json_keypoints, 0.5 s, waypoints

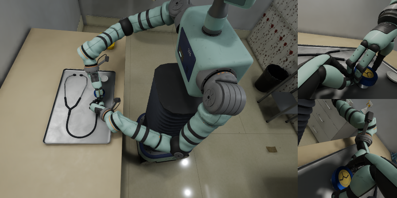R 469 -26 839, 0 -1 -100, -14 99 -1, 58, tips 12 4 105, 18 74 105, 3 74 105. L 474 12 821, -9 -83 -55, -99 11 0, 0, tips 12 -35 105, 13 -47 106, 5 -38 52. Base. Camera 396 479 1561, -20 -51 -83, -98 16 13
{"right": {"points": [468.6, -24.0, 959.0, 474.0, -64.1, 839.5, 463.2, 12.9, 838.5], "thumb": [12.4, 4.0, 104.7], "index": [17.8, 74.5, 105.5], "middle": [3.5, 74.1, 105.4]}, "left": {"points": [484.9, 112.0, 886.3, 463.8, 13.2, 820.8, 483.6, 11.0, 820.8], "thumb": [12.4, -35.2, 104.5], "index": [13.5, -46.8, 106.3], "middle": [5.5, -37.9, 52.5]}, "base": [0.0, 0.0, 0.000]}

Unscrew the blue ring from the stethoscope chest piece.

{"right": {"points": [469.0, -23.2, 959.0, 435.7, -43.1, 839.1, 502.1, -4.2, 838.9], "thumb": [12.4, 4.9, 104.7], "index": [17.8, 74.3, 105.5], "middle": [3.0, 74.4, 105.5]}, "left": {"points": [483.2, 111.8, 886.4, 463.7, 12.8, 820.8, 483.6, 10.8, 820.8], "thumb": [19.6, -76.2, 75.7], "index": [24.3, -4.0, 74.5], "middle": [5.5, -37.4, 53.1]}, "base": [0.0, -0.1, 0.000]}
